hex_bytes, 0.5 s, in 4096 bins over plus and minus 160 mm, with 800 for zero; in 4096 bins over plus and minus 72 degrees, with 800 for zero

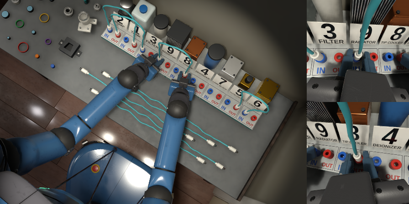R 120 1437 346, 18 67 72, 97 0 -25, 23. L 13 1434 416, 49 68 54, 74 0 -68, 23. Base. Camera 1497, 0 99 17, 100 0 0

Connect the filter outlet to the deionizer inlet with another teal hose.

806804713800800800BFC7F77F8710800800800C12800800800
